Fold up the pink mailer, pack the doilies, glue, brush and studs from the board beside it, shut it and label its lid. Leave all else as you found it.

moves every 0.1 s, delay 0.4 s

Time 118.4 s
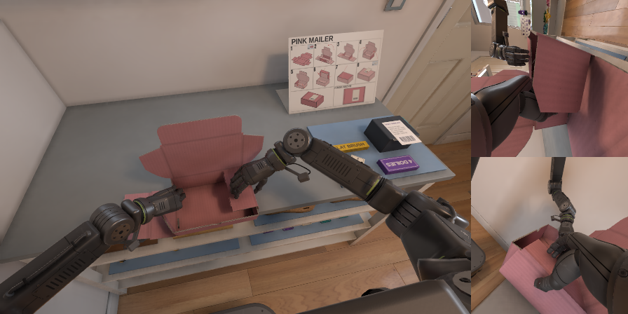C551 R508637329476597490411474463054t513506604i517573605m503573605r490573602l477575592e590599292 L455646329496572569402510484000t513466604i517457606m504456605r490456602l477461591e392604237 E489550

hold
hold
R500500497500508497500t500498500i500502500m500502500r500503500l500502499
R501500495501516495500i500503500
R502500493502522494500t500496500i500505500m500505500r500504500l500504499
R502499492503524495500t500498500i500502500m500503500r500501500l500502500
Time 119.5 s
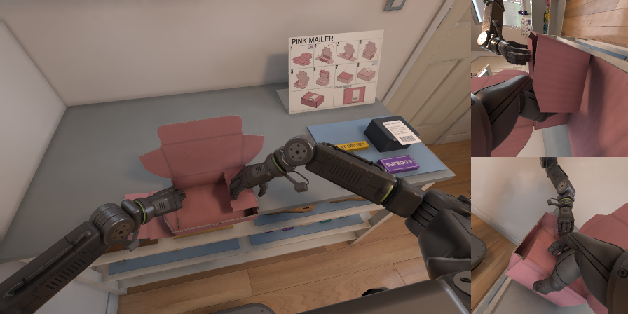C551 R509637327487599500401487492063t512502604i517577605m504579605r490577602l477579590e598595288 L455646329496572569402510484000t513466604i517457606m504456605r490456602l477461591e392604237 E489550

R498499490501524497500t500498500i500503500m500501500r500503500l500502499
R498499490501525498500t500495499i500505499m500503500r500506500l499504498
R497499490501525499500t500497499i500505499m499500500r500503500
R496500490502525500500t501496499i500505499m499502501r500504500l499504498
R495501490502524501500
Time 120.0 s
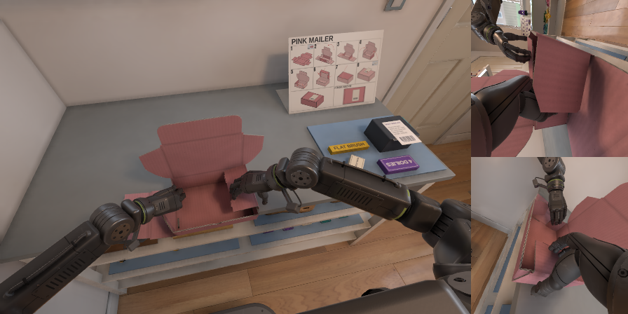C551 R509636323494600506403493522076t512496604i517583605m504586605r489583602l477583588e601595284 L455646330496572569402510484000t513466604i517457606m504456605r490456602l477461591e392604237 E489550

R494502491504523504500
R494504492506522507500t500501500i500498500m500498500r500499500l500499500
R493506493509520509500i500498501l500499500
R493507494510518510500
R495505496508513508500m501498500l501499501
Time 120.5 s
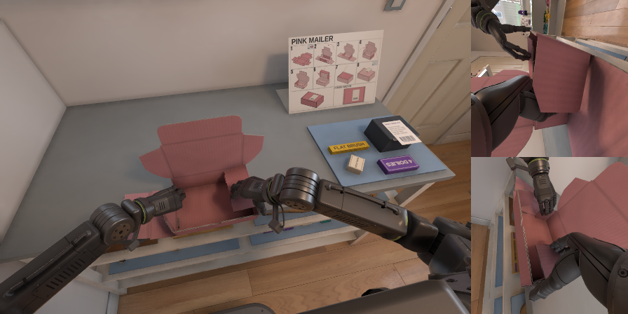C551 R508636320498600509417493555080t513490603i517590604m503590605r489590602l476587586e599602278 L455646330496572569402510484000t513466604i517457606m504456605r490456602l477461591e392604237 E489550

R498503498
hold
Rl500501500
hold
hold
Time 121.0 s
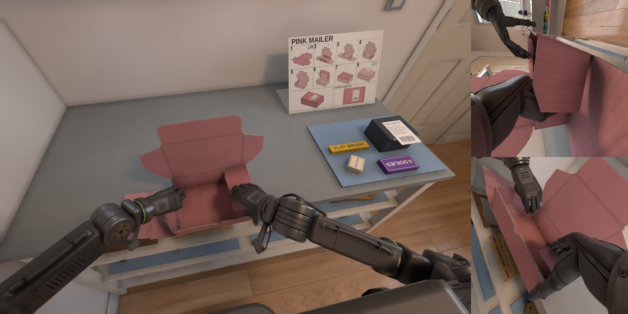C551 R505638317490597521437478574080t513491603i517588605m503589605r489589602l476587586e595611266 L455646330496572569402510484000t513466604i517457606m504456605r490456602l477461591e392604237 E489550

Rm499499500
hold
R499501500
Li498522488m500505498l500501500
Rm500499501
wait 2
R501502503503497502500t500504501i500496501m500499500r500495500l500498501
R501502505506494505500t500511502r500494500l500497502
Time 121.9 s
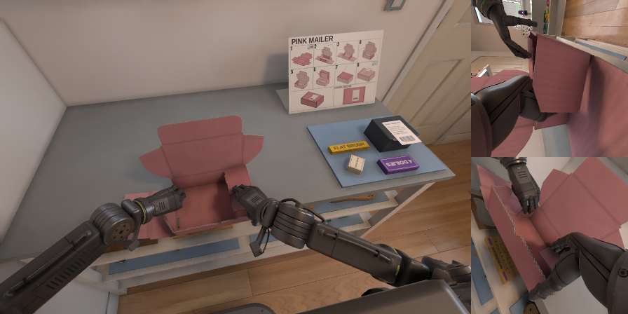C551 R505639317489597523438476575080t513491603i517588605m503588605r489589602l477586587e594612264 L455646330496572569402510484000t513466604i518457606m504456605r490456602l477461591e392604237 E489550

R501502505506493505500t500521503i500491502m500496500
R500502504504493503500t500523501i500491502m500494500r500497500l499498501
R499502503500492498500t501528498i500486502m500492500r500498500
R497503503496490493500t502528496i500486502m500492501
R496504503492490488500t501523495i500488501m500490500r500499500
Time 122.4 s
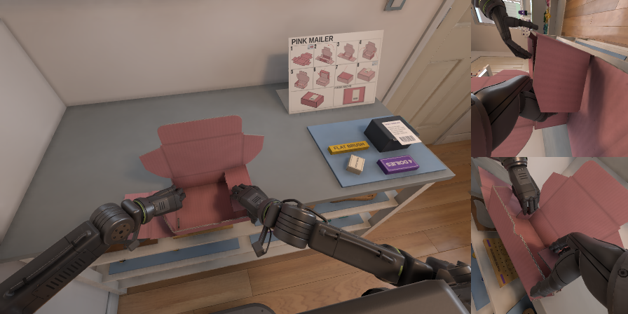C551 R505639319486595526436471571075t513498605i517584606m503587605r490584602l477583588e596611264 L455646330496572570402510484000t513466604i518457606m504456606r490456602l477461591e392604237 E489550

R496504503490492486500t501517493i500485496m500486498r500493500l500495502
R497503502492495489500t500504497i500492496m500490498r500488500l500489503
Rt500505499i500489496m500487499r500484500l501485502
R499500500498499497500t499500501i500497499r500483500l500483501
Rt499499501i500499500m500493500r500486500l500486500
